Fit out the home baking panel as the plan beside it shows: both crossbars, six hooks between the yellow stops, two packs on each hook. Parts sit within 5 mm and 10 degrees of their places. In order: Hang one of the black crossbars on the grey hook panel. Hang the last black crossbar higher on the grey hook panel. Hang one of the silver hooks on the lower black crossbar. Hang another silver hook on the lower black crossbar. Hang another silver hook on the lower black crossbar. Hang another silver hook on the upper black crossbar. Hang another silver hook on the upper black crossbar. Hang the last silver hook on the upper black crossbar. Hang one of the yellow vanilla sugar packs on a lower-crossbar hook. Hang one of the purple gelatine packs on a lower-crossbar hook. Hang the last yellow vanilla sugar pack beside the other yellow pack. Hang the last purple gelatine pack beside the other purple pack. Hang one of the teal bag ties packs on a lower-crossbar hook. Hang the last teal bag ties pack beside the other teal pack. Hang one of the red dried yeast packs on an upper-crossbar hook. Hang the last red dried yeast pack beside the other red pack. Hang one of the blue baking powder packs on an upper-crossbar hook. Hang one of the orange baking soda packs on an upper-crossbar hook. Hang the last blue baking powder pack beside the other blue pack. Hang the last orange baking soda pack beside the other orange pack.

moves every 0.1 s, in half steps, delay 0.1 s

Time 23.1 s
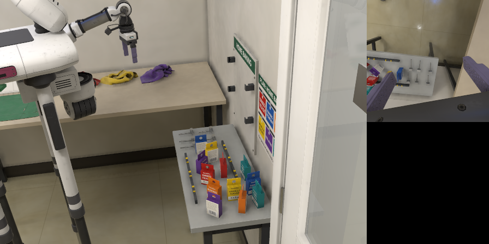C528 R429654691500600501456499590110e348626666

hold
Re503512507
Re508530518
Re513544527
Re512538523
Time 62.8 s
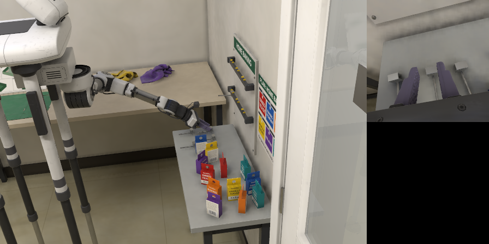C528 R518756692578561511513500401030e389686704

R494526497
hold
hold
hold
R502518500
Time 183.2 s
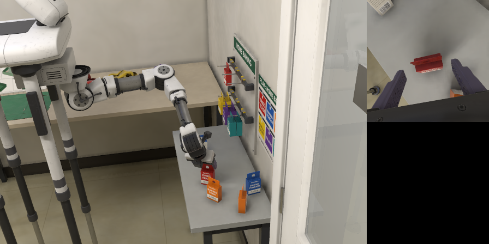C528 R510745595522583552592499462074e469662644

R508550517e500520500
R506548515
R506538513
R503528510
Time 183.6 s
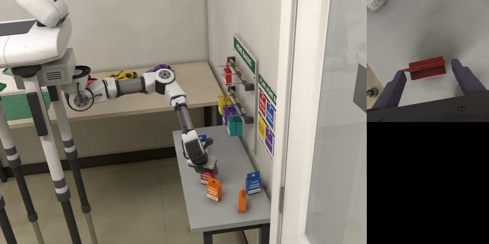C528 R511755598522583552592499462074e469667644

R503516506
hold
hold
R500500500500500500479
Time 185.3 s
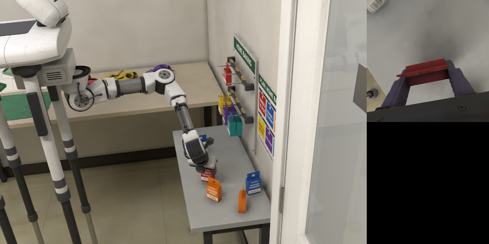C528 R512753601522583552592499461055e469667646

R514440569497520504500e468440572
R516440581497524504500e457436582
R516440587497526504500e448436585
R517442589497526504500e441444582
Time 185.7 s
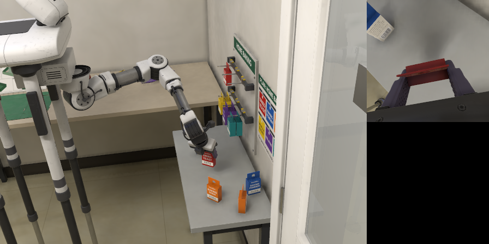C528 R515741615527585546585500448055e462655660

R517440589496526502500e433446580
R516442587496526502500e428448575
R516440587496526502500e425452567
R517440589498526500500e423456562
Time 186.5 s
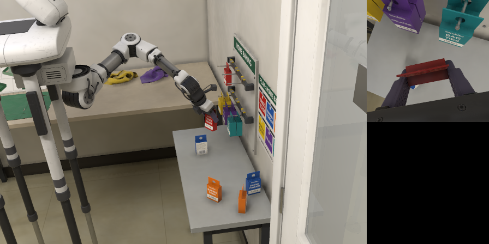C528 R521716652540587529559500419055e432637688

R517440589500526498500
R518440586500526498500
R518440586502528496500
R517440589502528496500
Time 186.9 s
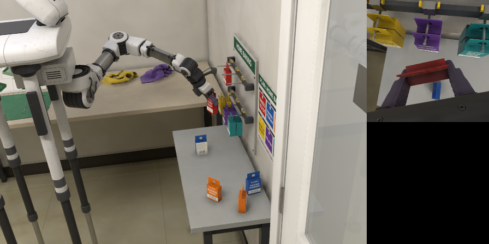C528 R524704670546586521543499410055e418636696

R517440589502526496500e456500517
R516440587502526496500e465506514
R516440583503526494500e473508511
R515446579503524494500e479514511
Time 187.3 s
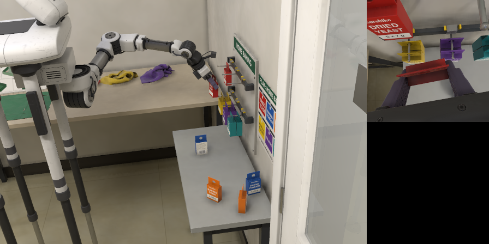C528 R527691689551585512525499403055e408637699

R511456561503520494500e489514507
R509472541502514496500e497512504
R505486522
hold
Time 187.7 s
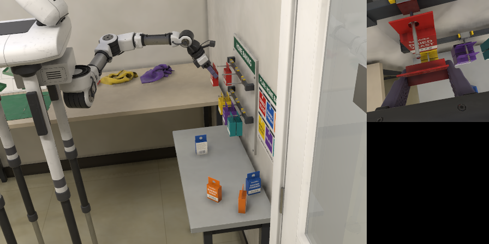C528 R529683700556583507512500401055e405640701

R500500500502500500500
hold
R502500500
R512500501
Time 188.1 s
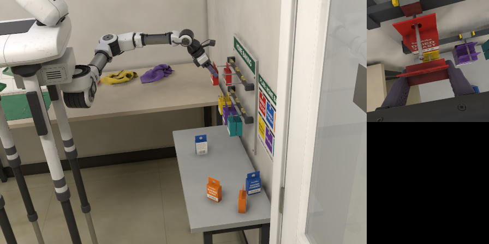C528 R529683700556583507512501401055e405640701

R522500501
R529502503
R531504504500502498500
R529506503
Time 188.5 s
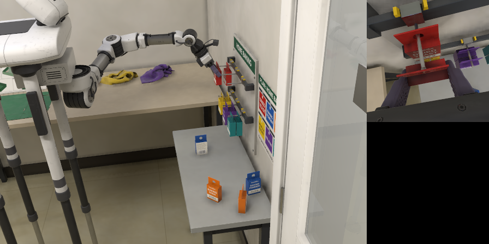C528 R534683701556583507512500401055e409641700

R522508501
R514506500
hold
hold
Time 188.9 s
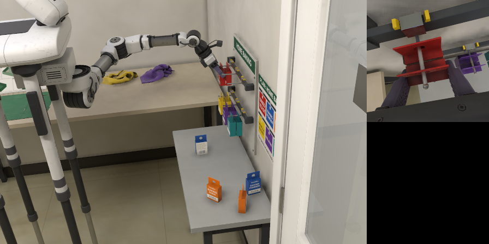C528 R538685701556582507511500401055e414643699

hold
hold
R500500500500500500519
hold
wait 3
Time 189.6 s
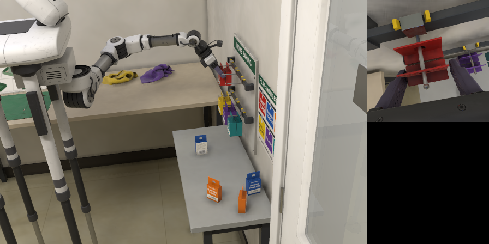C528 R538684701557582507511500401074e414643699

hold
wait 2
R480496498e480486504
R459496495498498500500
R444506489490492503500
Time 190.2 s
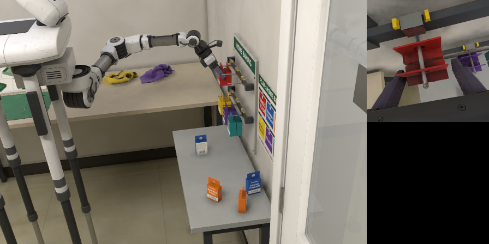C528 R536684701556582506511500401074e412642700

R445524478479482507500
R454550467463470514500e477512509
R463572458452458520500e495524507
R468584453445452525500e507534505
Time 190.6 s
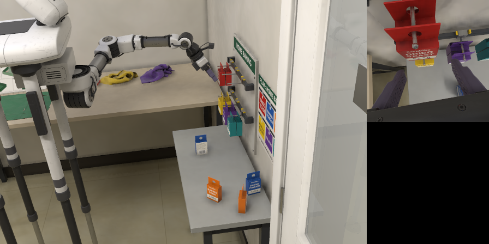C528 R526689697552585501524487404074e404642702

R468588451445448529500
R466586452447446532500
R466586448448446534500e510542503
R468586449450446536500e512542503
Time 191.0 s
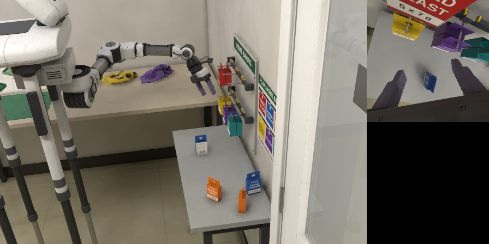C528 R519707687538591483560462430074e406650703

R468586449454446540500e516546500
R466584450457448543500e516546498
R466586452459448547500e520548498
R468578453463450549500e521544493
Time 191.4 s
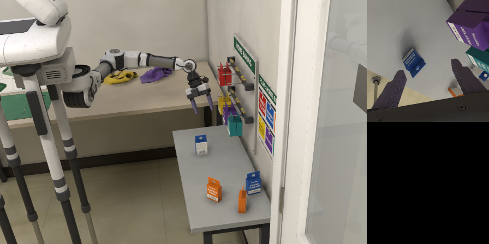C528 R512725676524590464590465473074e408660703

R471572455467454546500e519542492
R476556467476464537500e515532494
R485540478485476526500e511522495
R492522487492488515500
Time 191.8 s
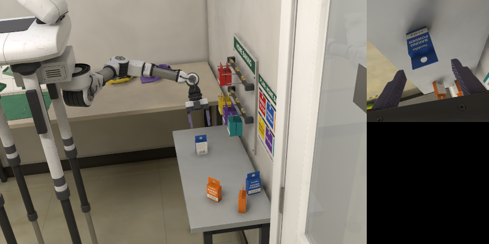C528 R507739668511585448599493510074e412668702

hold
hold
hold
R502514496
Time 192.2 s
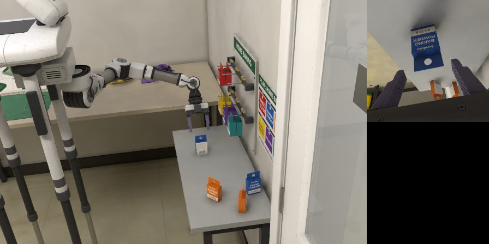C528 R506742666508583445599500515074e413670702

R501530490500502498500
R502544484
R502548482e509524493
R504550481e511518493
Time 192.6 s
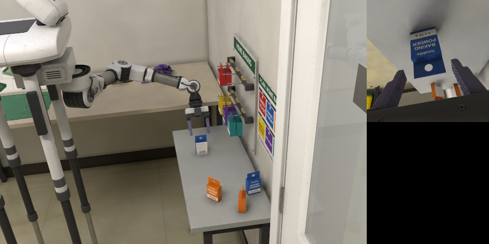C528 R506747664508583445599500514074e414673701

R502548484
R503540488
R501528490
R501516494
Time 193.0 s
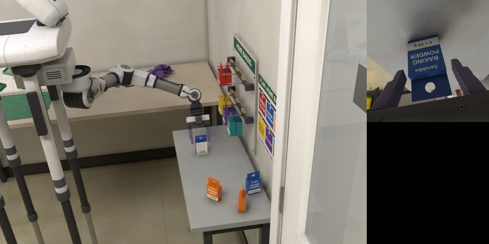C528 R507757661508583445599500514074e416678699

hold
R500500500
R500498500500500500479
R500500500
R500500500
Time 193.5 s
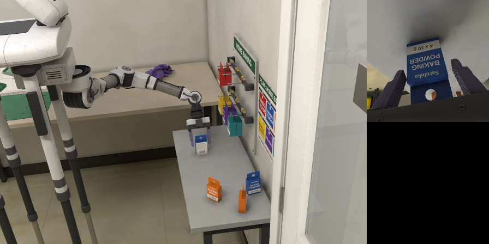C528 R507759660508583445599500514074e417679699

hold
hold
hold
hold
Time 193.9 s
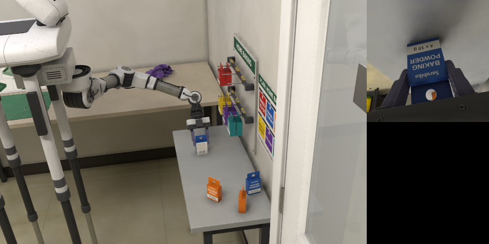C528 R507759660508583445599500514055e417679699

hold
R500478500500498500497
R502452502502494502500e491462509
R513422509509478505500e495434511
R526406513513460509500e495410511
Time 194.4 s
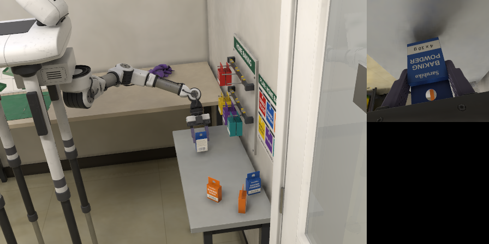C528 R507753660510584446598500518055e416676700

R534398518515442508500e493394507
R536398518515434508500e494388499
R541390521513430505500e497378488
R539396520510430503500e499382478
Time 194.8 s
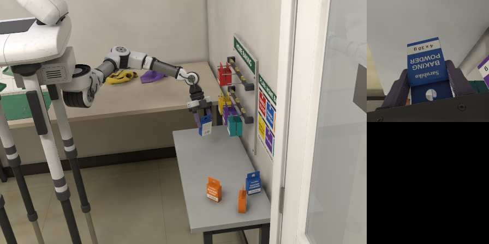C528 R513734663522589460586502551055e414655701

R541392519506430499500e495392474
R541392519503430496500e490424481
R541392521501430490500e485454490
R541394519498430486500e485470494
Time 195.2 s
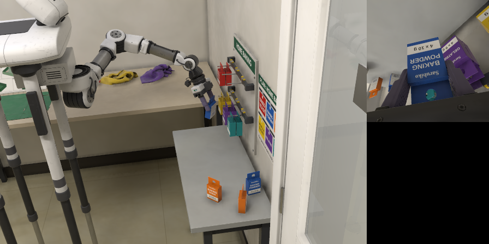C528 R522709668539590483546497589055e414634697

R538396518496432484500e490482497
R536402516494438483500e496494498
R528420515492450485500e500504502
R520444512495466489500e502510504
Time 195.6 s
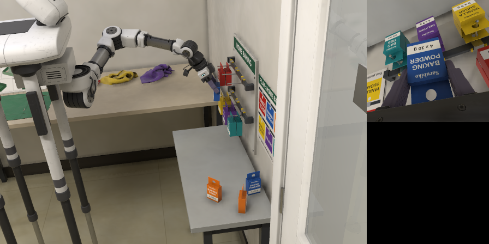C528 R530688671553585502501497600055e412630696

R511472507497482492500e502506502
Re500506502
hold
hold
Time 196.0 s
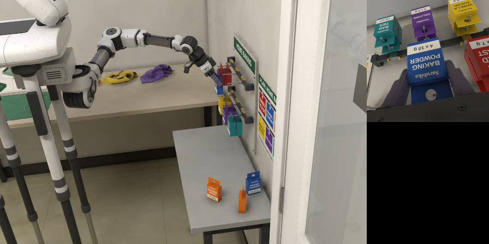C528 R532683673556582507489499599055e412631696

R512500503e512518503
R527500507498498500500e525534503
R537502508e534534498
R539504505500500500500e535516490
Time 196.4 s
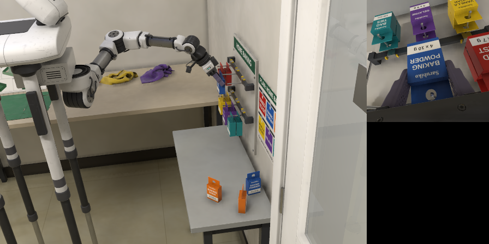C528 R535683674556582506488500599055e414635697

R543502503e539510485
R547502504
R545508505
R535512504
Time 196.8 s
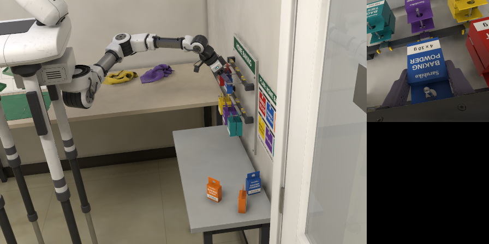C528 R544683675556583506489500599055e422638694

R518506502
hold
hold
hold
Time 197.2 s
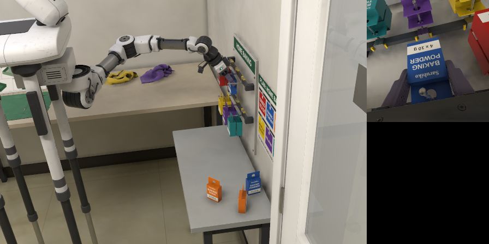C528 R548685675556582506489500599055e426640693

R500500500500500500519
hold
hold
hold
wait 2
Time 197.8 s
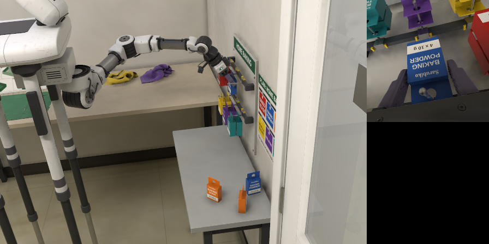C528 R548685675556582506489500599069e426640693

hold
hold
R479498496
R457496491502502500500e463482514
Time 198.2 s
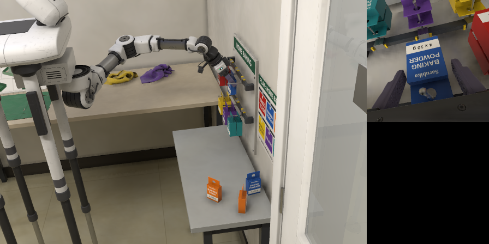C528 R547685675556582506489500599074e426640693

R445500480508508501500
R447512462517518504500
R460532436527530507500
R470546419537540510500
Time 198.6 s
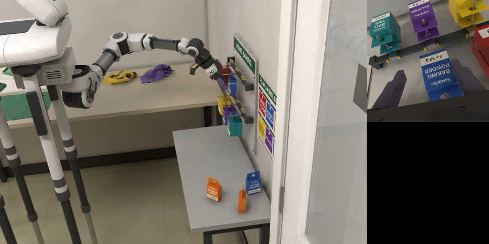C528 R537686669556583508497492600074e419637695

R477552406542546513500e538504481
R477554404542548513500
R477554404540550513500
R477552406540550515500
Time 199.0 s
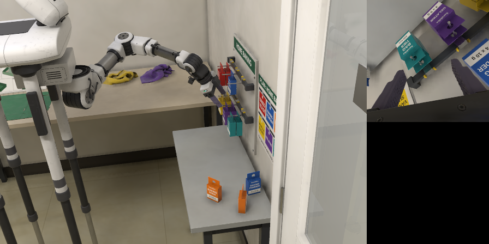C528 R532697650552584515531465588074e425636692

R477552406540548517500e562512462
R477552404540548517500e565516456
R475554406538548518500e566508446
R475552406538548518500e567498434
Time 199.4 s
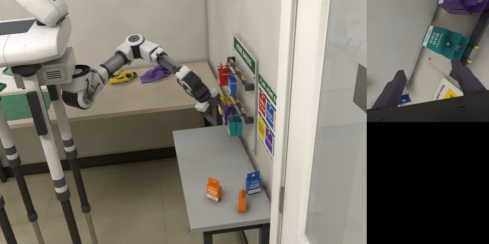C528 R528708630548585522563449559074e438638684

R475552406539548520500e568500427
R477554406537548522500e569502417
R477552406535548522500
R475552406535548524500
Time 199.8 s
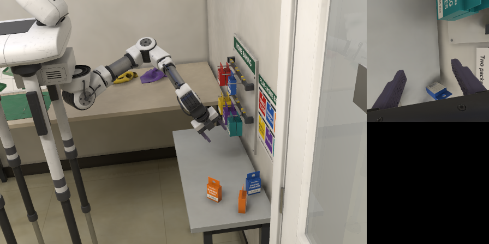C528 R523719611545585529584449519074e452638669

R475552404535548524500
R477552406535548524500e552520395
R477552406535548526500e546522392
R477550406534548528500e539528389
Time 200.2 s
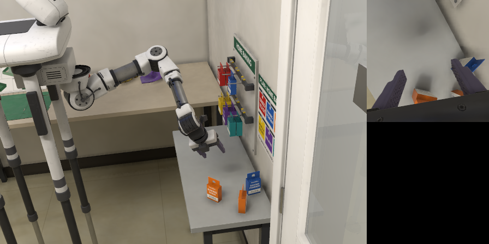C528 R519730591541584536591466477074e465641650

R475550408532546528500
R478546416529544525500
R482536434523534521500
R488526453516524514500
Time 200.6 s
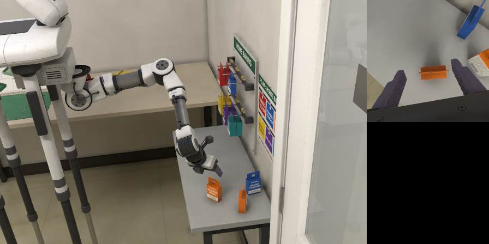C528 R514740572537583542582492443074e472648628

R495512476507512507500
R497504492
hold
hold
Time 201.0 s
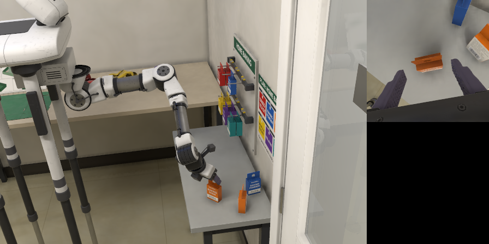C528 R513742568536583544578499437074e473652621

R505514505e500502500
R509532509e502514498
R512544513e502524502
R512548513e502526502
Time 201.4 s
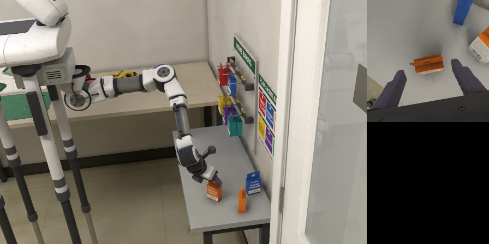C528 R514745569536583544578499437074e473653621

R512550515
R512548513
R509540511
R507528509
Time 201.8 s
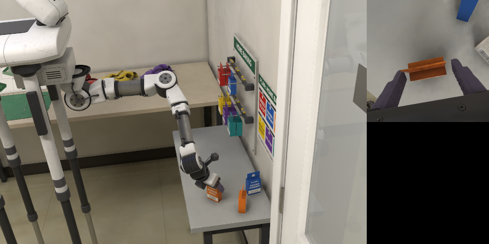C528 R517756572536583544578499438074e474659620

R502516504
hold
R500500500
R500498500500500500479
hold
R500500500
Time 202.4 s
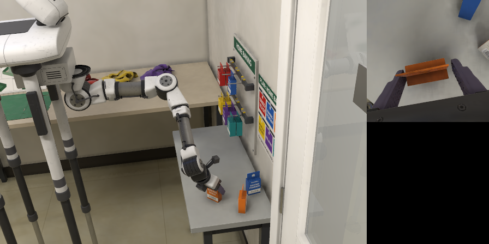C528 R517759573536583544578499437074e474662621

hold
hold
hold
hold
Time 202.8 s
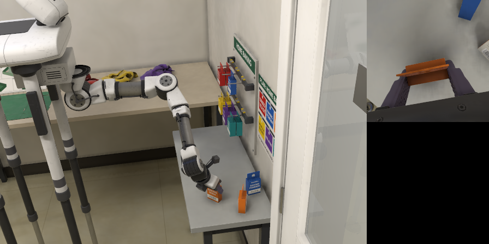C528 R517759573536583544578499437055e474662621

hold
R500478500
R503456506500502500500
R507438523498508502500e495448539
R511432545498514502500e489434560
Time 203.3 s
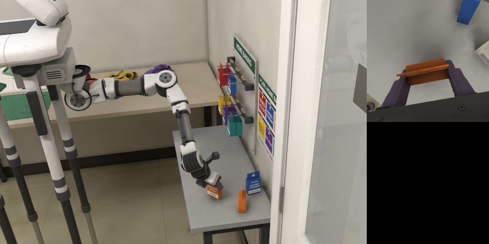C528 R517753574536583543577499436055e474659622

R517428562498518502500e483432575
R521428572498522502500e474432586
R521428576498524504500e466432589
R519428576498524504500e459450597
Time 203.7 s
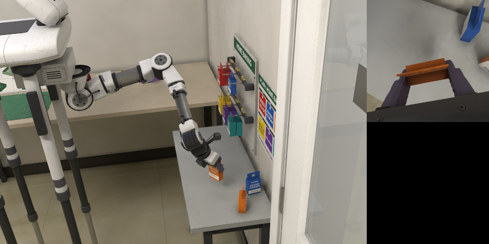C528 R521738587541584536567499426055e470645637

R521428576498522502500e455468600
R521430578498522500500e450482603
R521428576498524500500e446492601
R521428576500524500500e441504600
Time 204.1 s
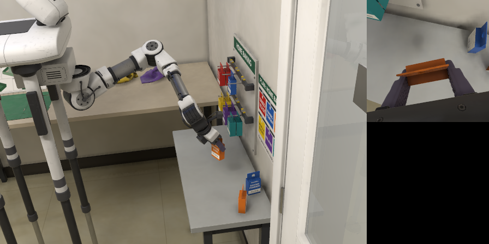C528 R525723603545585528554499416055e460637657

R523428578500524500500e439494584
R521428576500524500500e437498578
R521426576500524498500e438502570
R521428578502524498500e437498562
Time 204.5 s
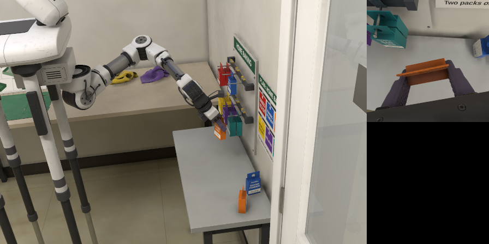C528 R529708619549585520539499408055e447637675

R521428578502524498500e437484550
R521428576502524496500e440482541
R521430572502522496500e446488537
R520436568502520496500e453492530
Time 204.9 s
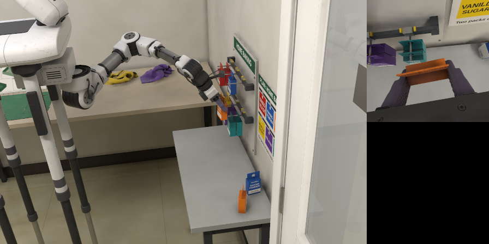C528 R533693635554584512522500403055e434635686

R515448555502516498500e464492520
R511464539500512498500
R506480519500506498500
hold
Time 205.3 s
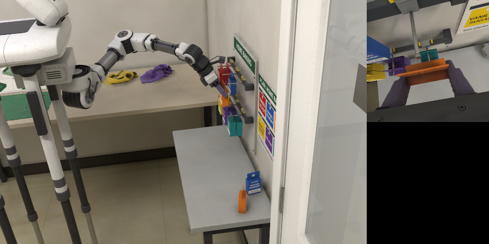C528 R535683646556583507512500401055e426634690

hold
hold
hold
R512502501
R527502503
